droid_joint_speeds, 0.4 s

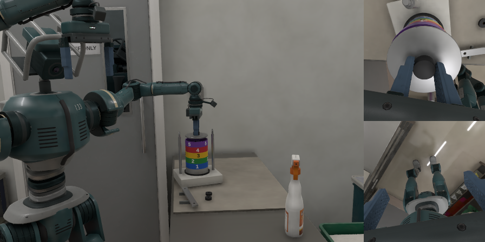R joints 156 8 -129 63 -24 106 -140, 408 -84 572, 0 0 -100, 0 -100 0, 110. L joints 71 123 -73 93 100 -91 2, 163 658 252, 0 0 -100, 50 -86 0, 30. Torso joints 489. Base. Camera 1139 -602 601, -63 75 -18, 77 64 -3

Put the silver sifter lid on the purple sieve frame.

[0.00, 0.00, 0.00, 0.00, 0.00, 0.00, 0.00, 0.00, 0.01, 0.02, -0.03, 0.01, 0.00, 0.02, -0.01, 0.76, 0.000, 0.000, 0.000, 0.000]
